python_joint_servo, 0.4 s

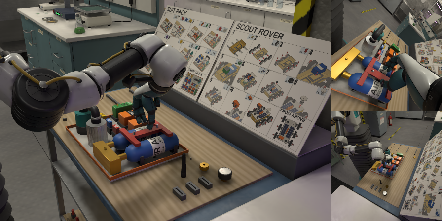R joints 12 51 89 85 -86 -67, 420 -417 90, 2 1 -100, 37 93 2, 32, tips 15 23 124, 24 69 125, 7 70 126, -10 40 66, -22 39 59. Torso joints 445. Base. Camera -266 -999 535, 73 54 -42, 60 -80 0
arm.servo_j([0.216, 0.885, 1.548, 1.485, -1.501, -1.174])
arm.gripper.move(0.032)
arm.move_thumb(0.015, 0.023, 0.124)
arm.move_index(0.024, 0.069, 0.125)
arm.move_middle(0.007, 0.070, 0.126)
arm.move_ring(-0.010, 0.040, 0.066)
arm.move_little(-0.022, 0.039, 0.059)
torso.move(0.445)
base.move(0.000, 0.000, 0.000)

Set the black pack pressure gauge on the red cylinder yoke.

arm.servo_j([0.223, 0.983, 1.447, 1.555, -1.426, -1.148])
arm.gripper.move(0.047)
arm.move_thumb(0.015, 0.015, 0.124)
arm.move_index(0.024, 0.077, 0.125)
arm.move_middle(0.007, 0.077, 0.126)
